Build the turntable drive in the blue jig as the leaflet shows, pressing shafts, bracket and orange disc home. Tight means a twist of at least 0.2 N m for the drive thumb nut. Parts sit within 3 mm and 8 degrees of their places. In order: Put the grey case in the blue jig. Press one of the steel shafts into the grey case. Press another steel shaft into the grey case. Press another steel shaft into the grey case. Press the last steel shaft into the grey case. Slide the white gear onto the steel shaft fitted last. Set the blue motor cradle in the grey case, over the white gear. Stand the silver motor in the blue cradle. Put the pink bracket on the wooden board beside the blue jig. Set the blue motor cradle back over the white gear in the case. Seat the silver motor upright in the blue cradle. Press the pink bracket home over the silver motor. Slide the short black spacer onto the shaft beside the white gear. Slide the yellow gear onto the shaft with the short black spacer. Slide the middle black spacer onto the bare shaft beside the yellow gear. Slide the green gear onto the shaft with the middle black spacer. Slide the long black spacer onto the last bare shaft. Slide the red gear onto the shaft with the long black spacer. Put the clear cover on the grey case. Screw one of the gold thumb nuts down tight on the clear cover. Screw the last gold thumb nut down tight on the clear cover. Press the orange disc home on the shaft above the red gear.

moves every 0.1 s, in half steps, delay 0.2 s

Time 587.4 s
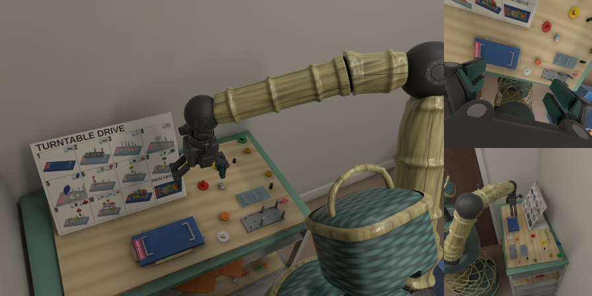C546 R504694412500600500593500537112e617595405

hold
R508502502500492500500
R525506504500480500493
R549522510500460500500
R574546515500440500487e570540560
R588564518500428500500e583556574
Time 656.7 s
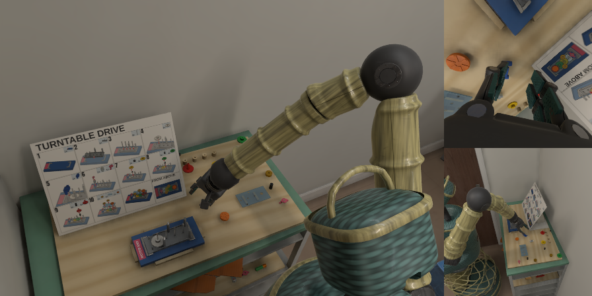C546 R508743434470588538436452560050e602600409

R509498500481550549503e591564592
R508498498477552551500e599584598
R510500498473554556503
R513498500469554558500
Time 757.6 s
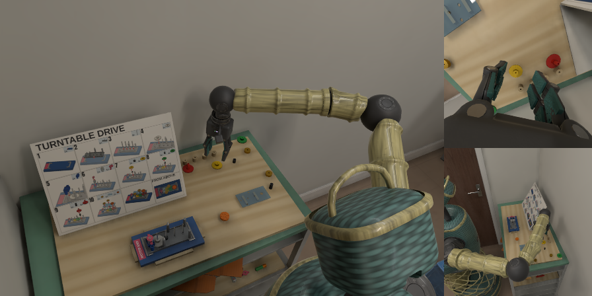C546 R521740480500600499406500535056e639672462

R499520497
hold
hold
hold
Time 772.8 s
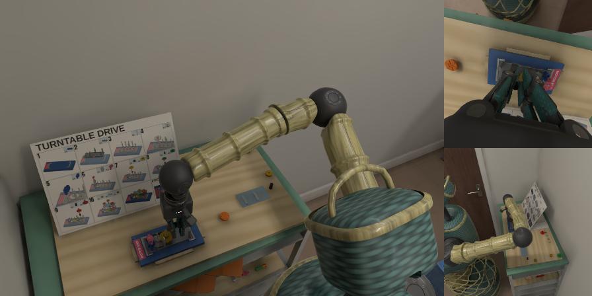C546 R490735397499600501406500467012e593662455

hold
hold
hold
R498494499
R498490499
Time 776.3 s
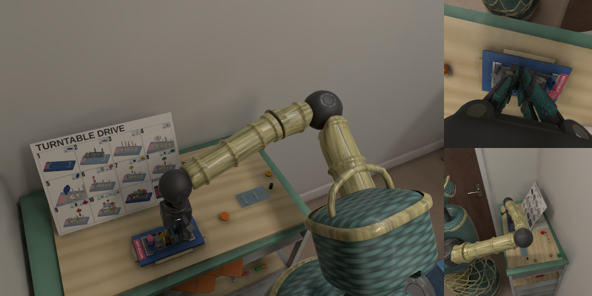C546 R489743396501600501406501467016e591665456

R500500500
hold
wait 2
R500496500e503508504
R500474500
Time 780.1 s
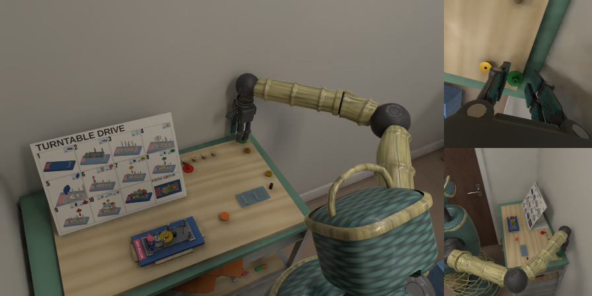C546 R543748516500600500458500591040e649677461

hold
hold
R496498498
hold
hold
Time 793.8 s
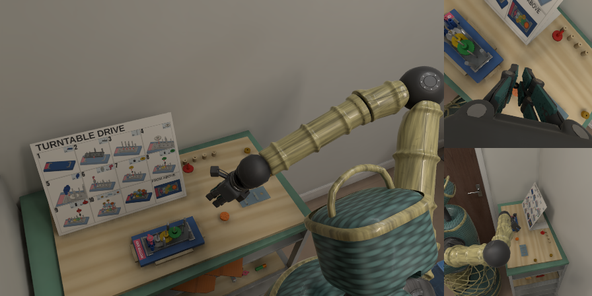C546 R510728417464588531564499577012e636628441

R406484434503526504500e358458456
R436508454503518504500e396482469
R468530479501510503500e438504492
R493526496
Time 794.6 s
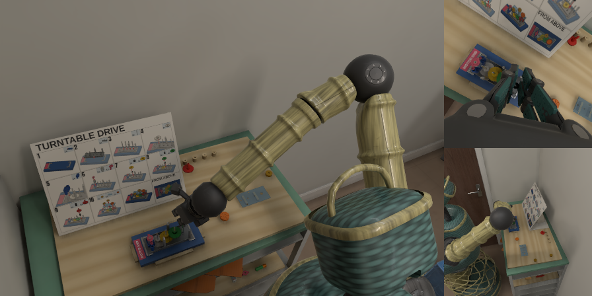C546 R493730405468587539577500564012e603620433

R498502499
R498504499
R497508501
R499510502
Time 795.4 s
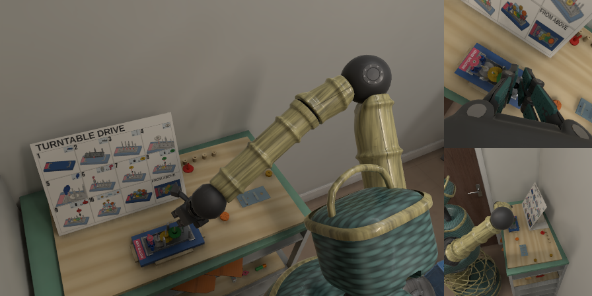C546 R492732405468587538577500564012e601621433

R500510500
R500510500
R500510500
R500510500
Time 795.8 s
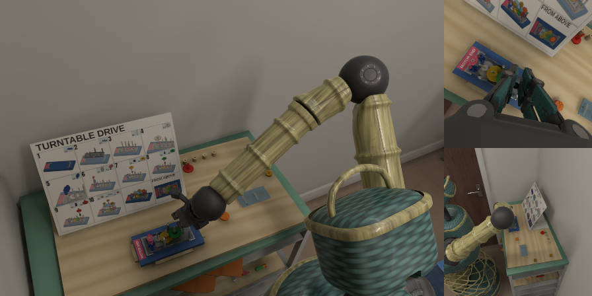C546 R493735405468587538577500564012e600622433

R500510500
R501510498
R501510498
R498510499500498500504
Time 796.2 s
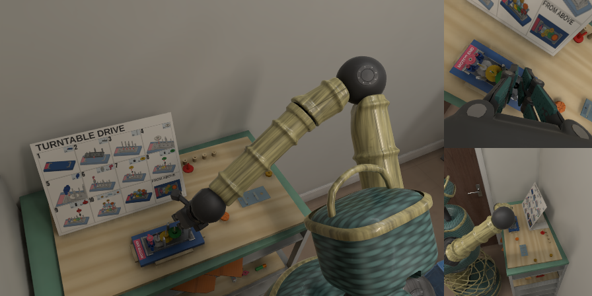C546 R493737405468587538577500564012e599623434

hold
R500502500
hold
hold
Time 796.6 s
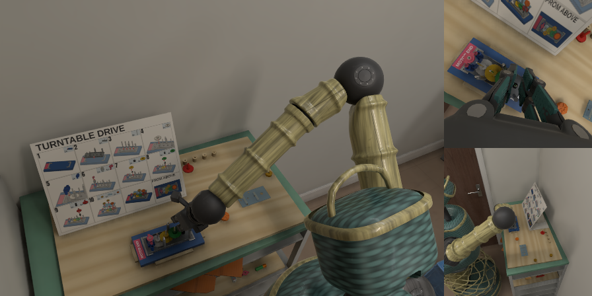C546 R493738405468587538576500565016e598623434

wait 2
R500496500e503502504
R500474500e513494498
R500452504e530482491
R506442526500496500500e554484497
R514448555500494500500e575498513
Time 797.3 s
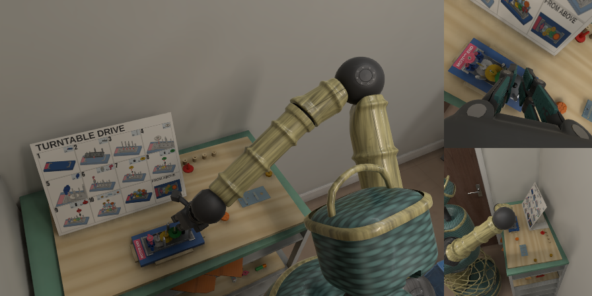C546 R493733405468587538576500565016e601622433

R521468588500490500500e589518529
R525488606500486500500e595536539
R527498614500484500500e595544539
R528500617499484502500e590546535
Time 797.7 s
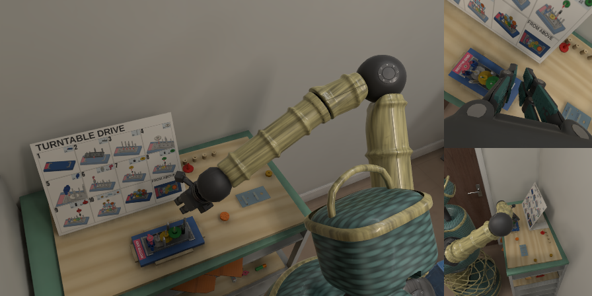C546 R496726419466587536572499569016e619625439

R528500617499486502500e583546531
R524498617502486501500e573546525
R510498617502486501500e551544523
R491498615502490501500e524542522
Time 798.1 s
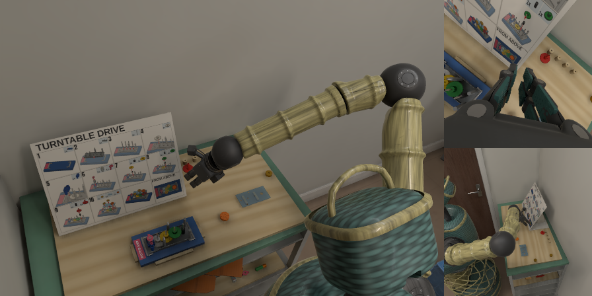C546 R502726444462587531564500577016e637635445

R463504607502494501500e482538525
R441514593500498500503e451534524
R444538567e443530522
R460564540502500501500e452536522
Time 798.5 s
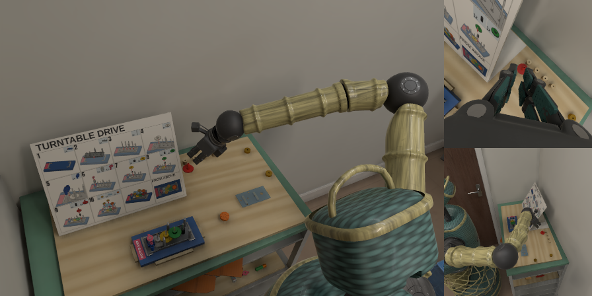C546 R497727471459587528558501581019e636643451

R482568517e470532518
R494554503e483522511
R497530496e490512506
hold
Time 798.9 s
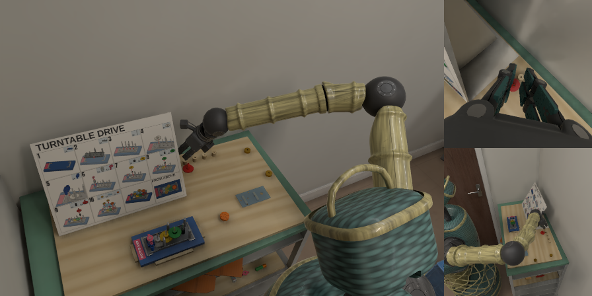C546 R492739477459587528558500581019e629650454

hold
hold
hold
R499500497
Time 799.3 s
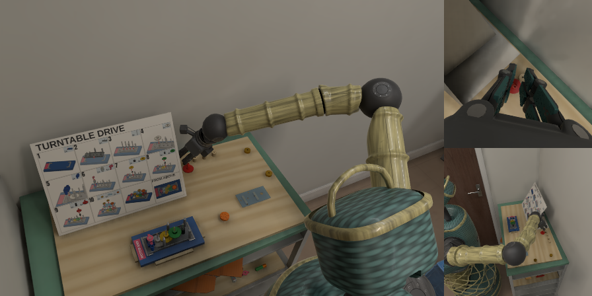C546 R492742476459587529558500581019e628651455

R499500497
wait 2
R502520501
R504538502
R502538501
R500524500
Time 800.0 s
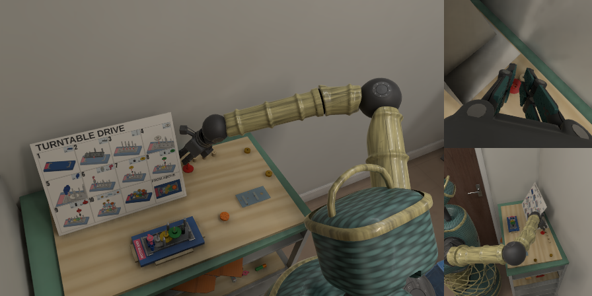C546 R492746476459587529558500581019e628652455

hold
R500502500
hold
R500500500500500500489
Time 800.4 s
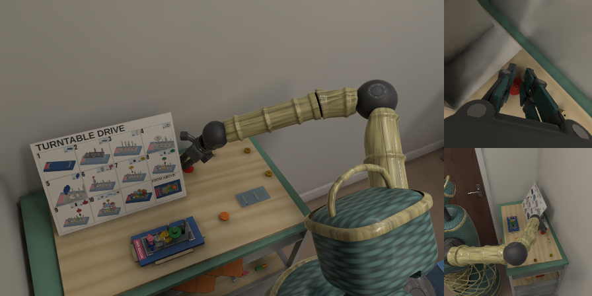C546 R492749476459587529558500582019e627653456

hold
hold
hold
hold
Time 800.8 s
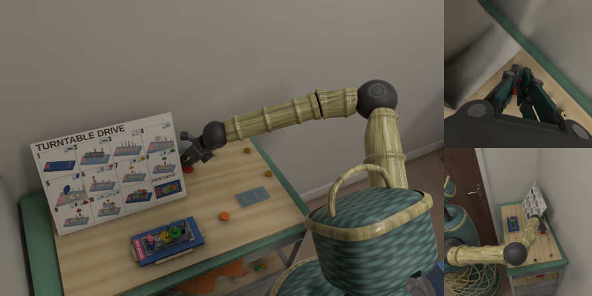C546 R492749476459587529558500582009e627653456

R500500500500500500497
hold
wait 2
R503476495e509492496
R512454486e521482491
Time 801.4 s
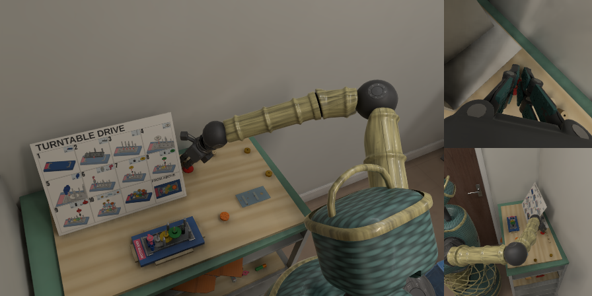C546 R492749476459587529558500582008e627653456

R535444460e541468483
R555450432e558460477
R555452409499494497500e557460474
R540454395499486497500e543464475
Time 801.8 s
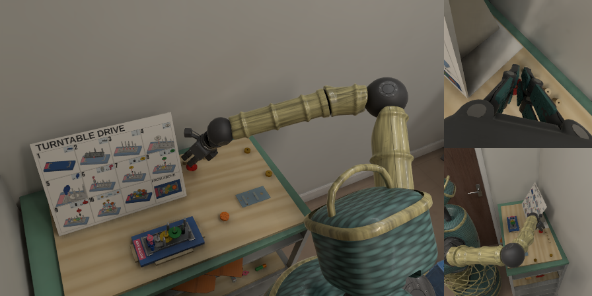C546 R499739469459586529558500581008e635647452

R511464386497474496500e517472482
R488472382498466495500e492478489
R473478381497462496500e475486496
R468478378498460499500e470490497
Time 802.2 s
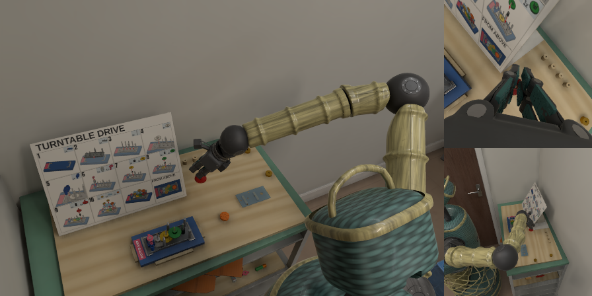C546 R503730445456587522544499590008e640640448

R468480378498460499500e464492499
R468478381499460502500e462494500
R468480381499460502500e459496501
R470486391498464504500e458500502
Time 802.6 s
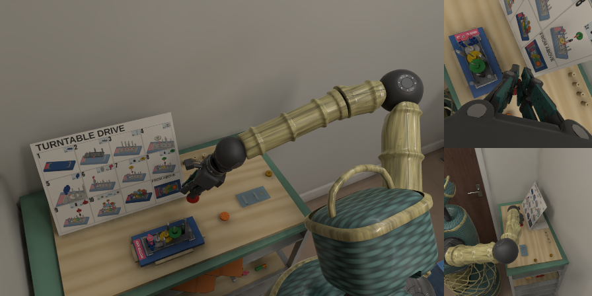C546 R495725417452587507513499599008e633638448

R479510425498476504500e463508505
R489530465499488502500e475514509
R496526486499494502500
hold
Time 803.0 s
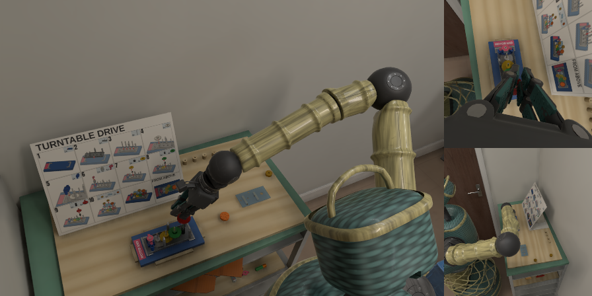C546 R492728404450587500498499600008e625638448

hold
hold
R500502500
R502502501498500499500
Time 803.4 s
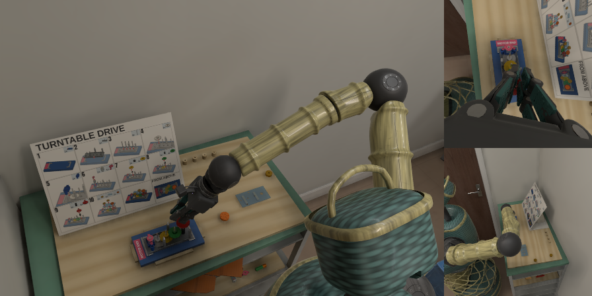C546 R492728403450587499498500600008e625639449

R502500501497500501500
hold
R500502500
R500504500
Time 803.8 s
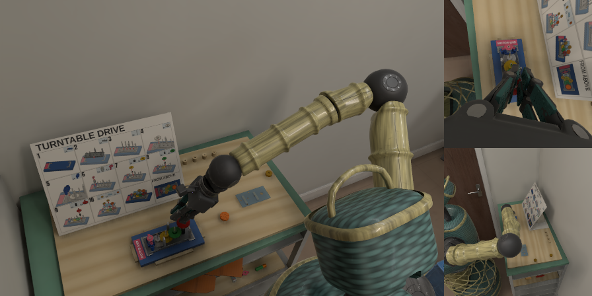C546 R492728404449586498498501600008e626640449

R500508500
R500508500
R500508500
R498508499
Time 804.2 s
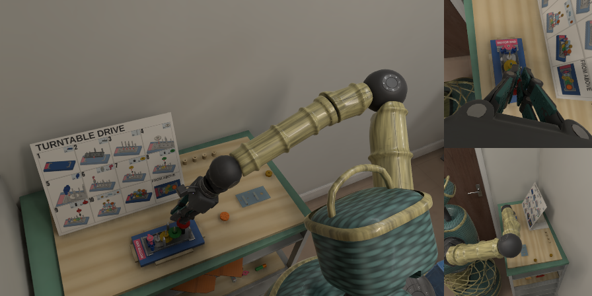C546 R492730404450586498498501600008e625640449

R500508500
R500504500
hold
hold
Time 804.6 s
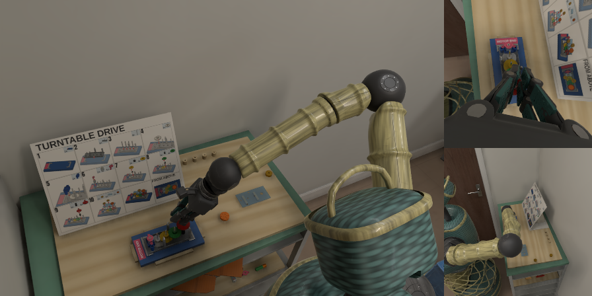C546 R492731404450586498498501600008e625641450

R500500500500500500504
hold
hold
hold
hold
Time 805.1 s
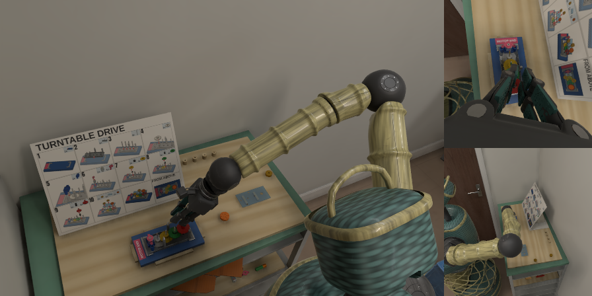C546 R492731404449586498498501600012e625641450

hold
R512490507502498496500
R531484519505494491500e532500499
R560496541506490485500e556512505
R586518560507486479504e573522507
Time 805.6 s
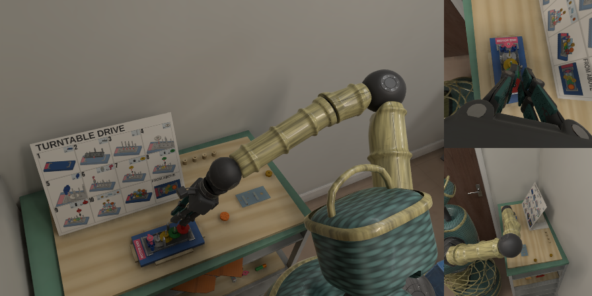C546 R495729406452588499496499600012e628640449

R600528567509482475500e579524506
R603530566510480473515e576524502
R600528567507480474500e573522498
R601530570506480472514e567522497
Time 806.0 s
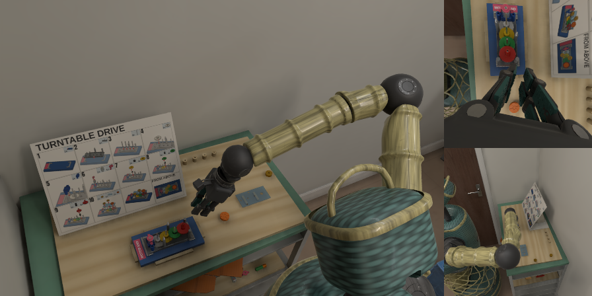C546 R512733417465594499485496599020e645645451

R603530571506480472500e565522496
R604530569505480473513e563520493
R602528568505482473500e558518490
R593528563504482475528e548516491
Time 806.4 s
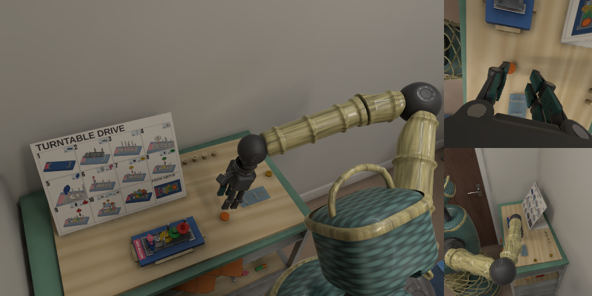C546 R537741434486599499468497595054e660651450

R568532548503486481500e527516496
R539532528502492488500e511512501
R517520511
hold
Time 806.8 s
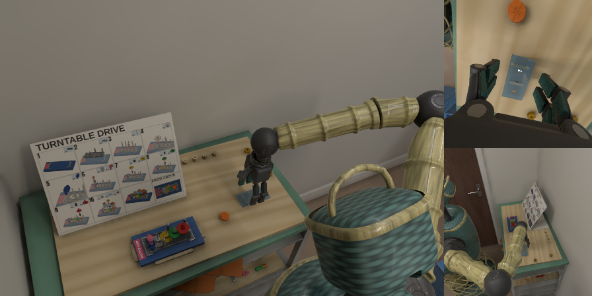C546 R552746443498600499459500591082e668654449

R500500500501500498500
hold
hold
hold
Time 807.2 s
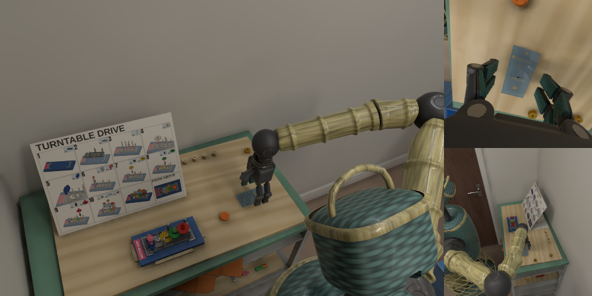C546 R553748444500600500458500591082e667654449

R500516500500500500487
R499530502500502500484
R499528502
R499516502
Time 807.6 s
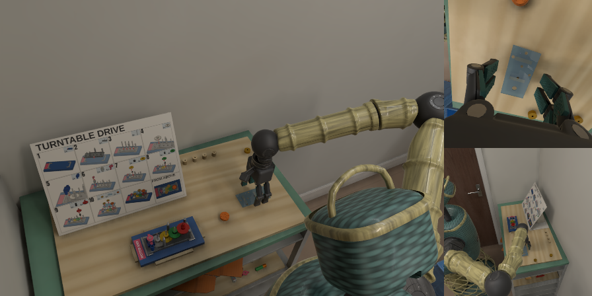C546 R553751444500600500458500591065e667655449

R498508499
hold
R500500500
hold
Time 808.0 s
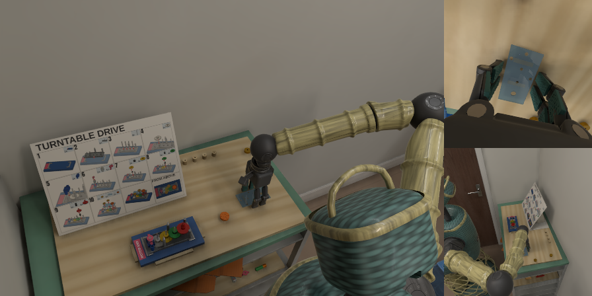C546 R553754444500600500459500591066e666656450

hold
hold
R498500499500500500485
hold
hold
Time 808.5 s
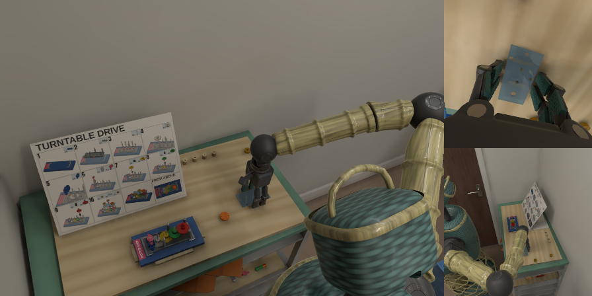C546 R553754445500600500459500591066e666656450

hold
hold
R500498500500500500494
hold
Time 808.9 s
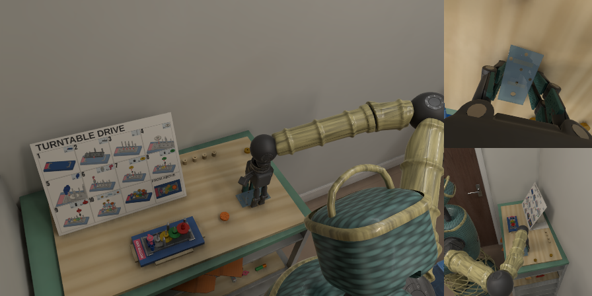C546 R553754445500600500459500591056e666656450

hold
hold
R500476500e506496497
R498450499e510486490
R496436495e508474486
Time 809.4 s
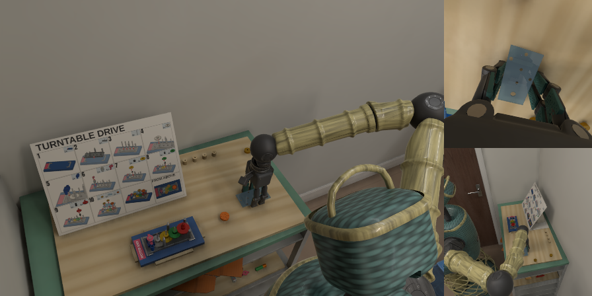C546 R553752445500600500459500591056e667656450

R486434488e496470486
R463442476e467464494
R438454460e436462502
R414470445e405462508
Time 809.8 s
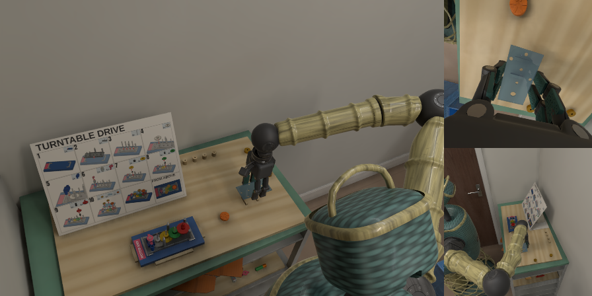C546 R548737441500600500459500591056e665650447

R400482433e388464510
R396490428e378468507
R395490430e375474501
R395490430e380476495
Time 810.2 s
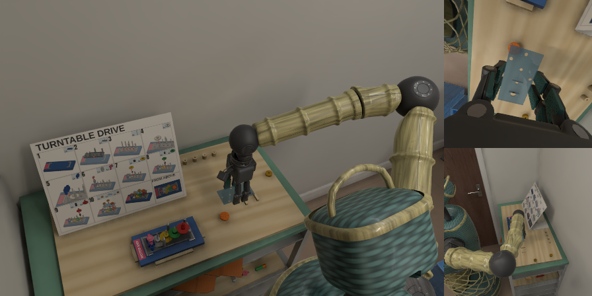C546 R526733427501600500459500591056e642641449

R395490430e379478489
R395490430502500501500e379482485
R395490430e380486479
R396490431e384488474
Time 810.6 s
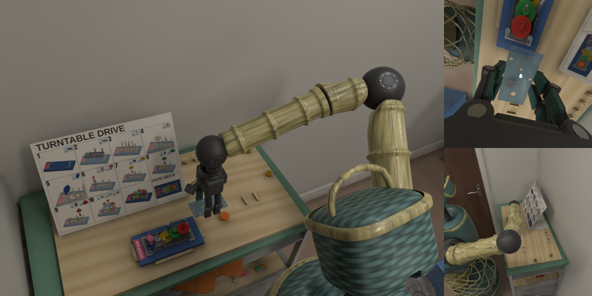C546 R504731412501600501459500591056e615636446

R403494435e394494473
R433514455
R467534478
R491528495
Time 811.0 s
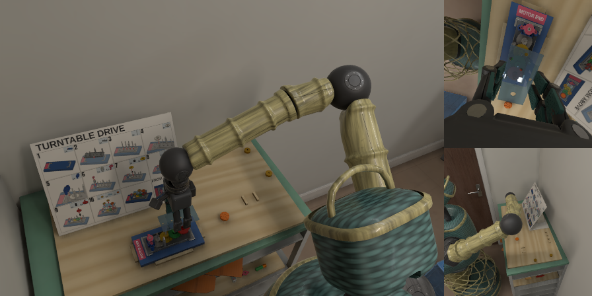C546 R487731401501600501459500591056e593635441

hold
hold
hold
hold
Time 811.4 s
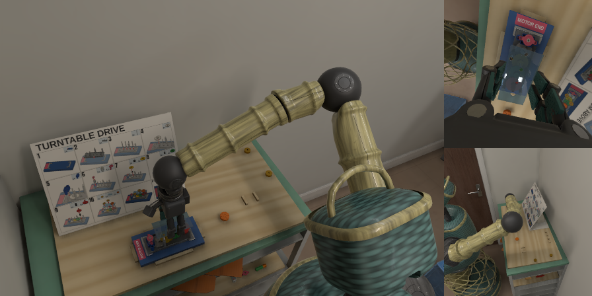C546 R486734400500600501459499591056e591636441

hold
R499500502
hold
hold
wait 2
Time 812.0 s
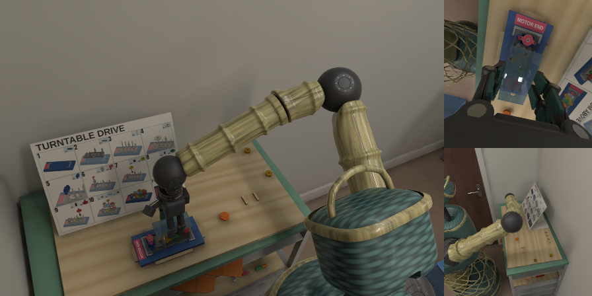C546 R486734400500600501459499591056e591636441

R501500498
R502502496499502502500
hold
R500502500
R500506500
R500510500
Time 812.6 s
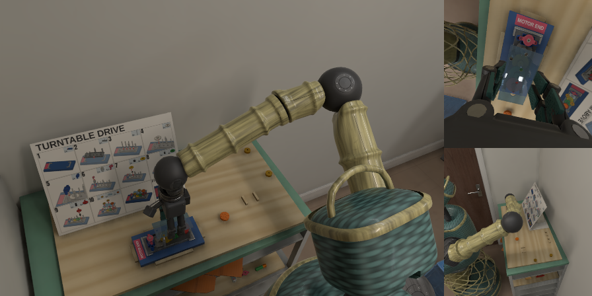C546 R486735400499600500460500591056e591636441

R500510500
R500510500
R498510499
R498510499
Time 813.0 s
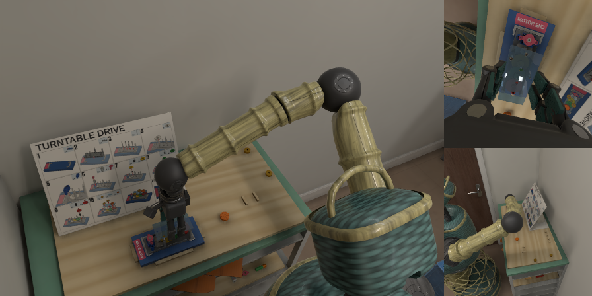C546 R486737400499600500460500591056e591637442

R500510500e496510507
R502510501
R500510500
R500510500
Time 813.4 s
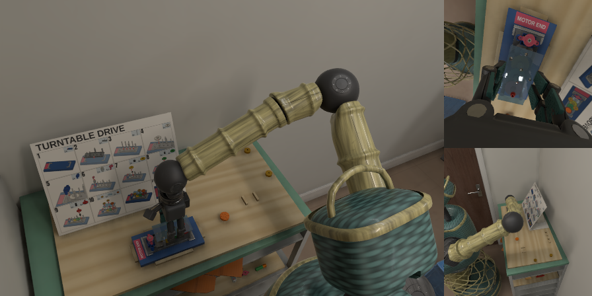C546 R486739400499600500459500591056e590638443

hold
R500500500
hold
hold
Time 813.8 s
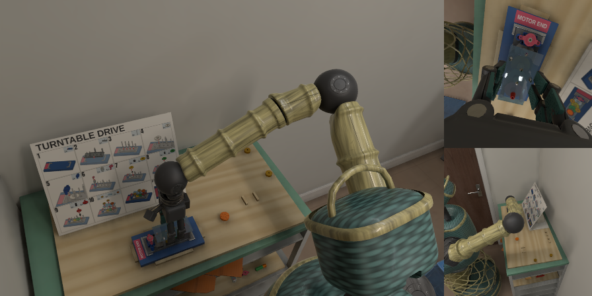C546 R486740400499600500460500591056e590638443

hold
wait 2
R500500500500500500510
hold
hold
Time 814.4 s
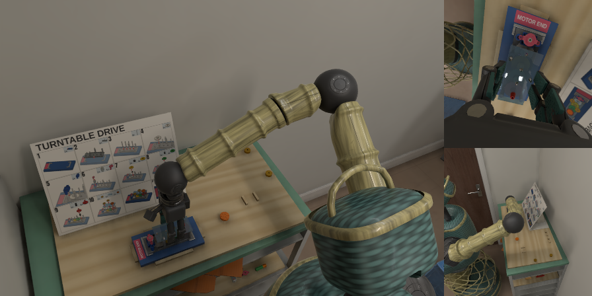C546 R486740400499600500459500591056e590638443

hold
R500492500
R500468500
R503446506500498500500
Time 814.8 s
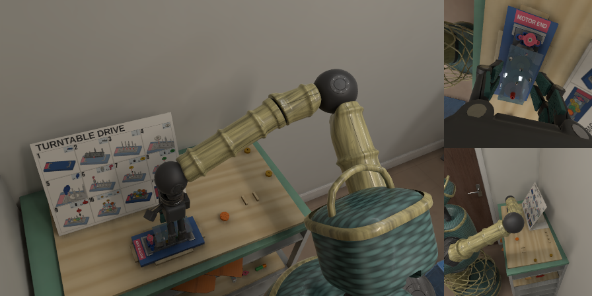C546 R486740400499600500459500591066e590638443

R515434524e540482501
R529440547500496500497e560492511
R547464577500494500500e577506521
R560488596500492500500e589518529
